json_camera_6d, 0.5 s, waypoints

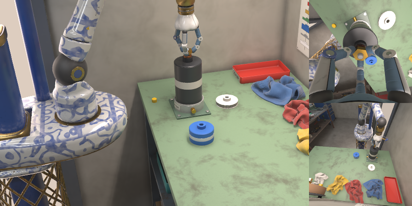R 126 -201 1704, 7 87 50, 72 30 -63, 27, tips 0 -22 145, 19 11 146, -19 11 145. Base. Camera 926, -7 -87 -49
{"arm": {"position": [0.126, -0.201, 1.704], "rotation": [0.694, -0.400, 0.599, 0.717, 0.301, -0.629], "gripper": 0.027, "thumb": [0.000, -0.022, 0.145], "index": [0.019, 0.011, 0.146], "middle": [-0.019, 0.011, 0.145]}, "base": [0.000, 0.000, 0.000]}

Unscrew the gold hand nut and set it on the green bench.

{"arm": {"position": [0.126, -0.202, 1.704], "rotation": [-0.294, -0.453, 0.842, 0.953, -0.206, 0.222], "gripper": 0.012, "thumb": [0.000, -0.009, 0.139], "index": [0.001, 0.000, 0.135], "middle": [0.000, 0.000, 0.135]}, "base": [0.000, 0.000, 0.000]}
